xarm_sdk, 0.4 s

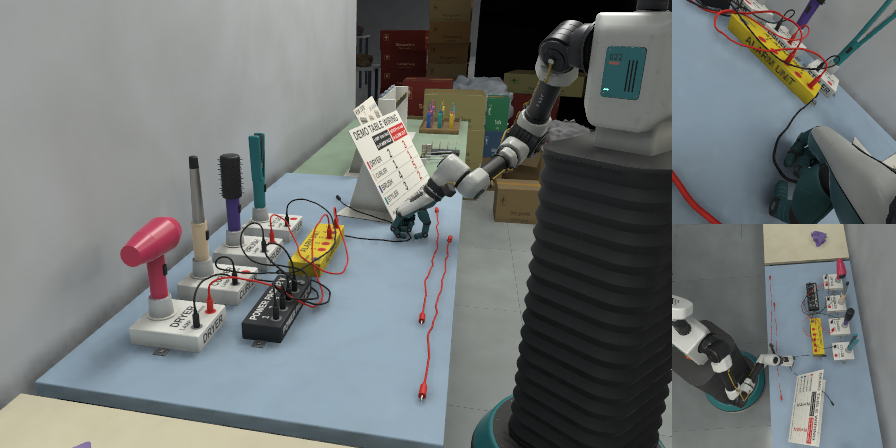R 286 -410 796, 0 0 -100, 76 -65 0, 10, tips 17 29 107, 18 64 108, 6 44 74, -10 41 65, -21 39 60. Base. Camera 1335 640 1379, -57 -75 -34, -80 60 0
arm.set_servo_cartesian([285.7, -410.3, 795.7, 179.9, -0.3, 49.8])
arm.set_gripper_position(84)
arm.move_thumb(17.3, 29.3, 106.5)
arm.move_index(17.8, 64.0, 107.5)
arm.move_middle(6.5, 43.6, 73.8)
arm.move_ring(-9.7, 40.6, 65.4)
arm.move_little(-21.5, 39.0, 60.0)
base.move(0.0, 0.0, 0.0)

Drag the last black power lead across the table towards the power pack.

arm.set_servo_cartesian([285.4, -410.7, 794.9, 179.9, -0.3, 49.8])
arm.set_gripper_position(17)
arm.move_thumb(17.3, 34.4, 106.5)
arm.move_index(17.8, 58.8, 107.5)
arm.move_middle(6.5, 44.0, 73.5)
arm.move_ring(-9.7, 40.6, 66.4)
arm.move_little(-21.3, 39.0, 60.1)
base.move(-0.1, -0.1, 0.0)
